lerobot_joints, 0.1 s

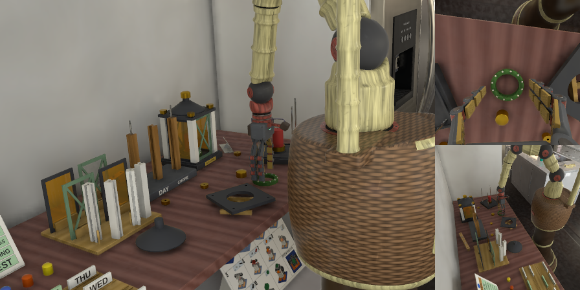R joints 29 36 39 91 0 14 -41, 472 -240 36, 0 0 -100, -21 98 0, 103. Torso joints 425. Base. Camera -476 1175 697, 60 -74 -31, -79 -61 -7
{"j1.pos": 28.6, "j2.pos": 35.7, "j3.pos": 38.8, "j4.pos": 91.3, "j5.pos": -0.2, "j6.pos": 13.9, "j7.pos": -40.5, "grip.pos": 78, "t1.pos": 424.6, "forward.pos": 0.0, "left.pos": 0.0, "turn_left.pos": 0.0}

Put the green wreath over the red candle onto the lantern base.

{"j1.pos": 28.6, "j2.pos": 37.4, "j3.pos": 39.4, "j4.pos": 90.2, "j5.pos": 0.1, "j6.pos": 12.6, "j7.pos": -40.9, "grip.pos": 78, "t1.pos": 424.6, "forward.pos": 0.1, "left.pos": 0.1, "turn_left.pos": 0.0}
